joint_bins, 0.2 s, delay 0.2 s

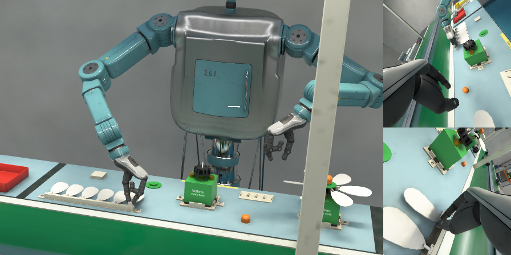R joints 56 42 -78 78 91 -44 -70, 490 -198 32, 19 -9 -98, 2 100 -9, 0, tips 16 38 124, 17 54 126, 6 44 69. L joints 35 63 -38 119 80 -62 -21, 407 232 203, 1 0 -100, -47 88 0, 16, tips 15 -25 124, 16 -68 125, 7 -44 74. Torso joints 349. Base. Camera 2046 339 810, -93 -21 -31, -24 97 5

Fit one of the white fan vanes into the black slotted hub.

137 133 122 145 124 125 148 0 128 128 128 128 128 128 128 128 128 128 128 128 128 128 128 128 40 128 128 128 128 128 128 128 128 128 128 128 128 128
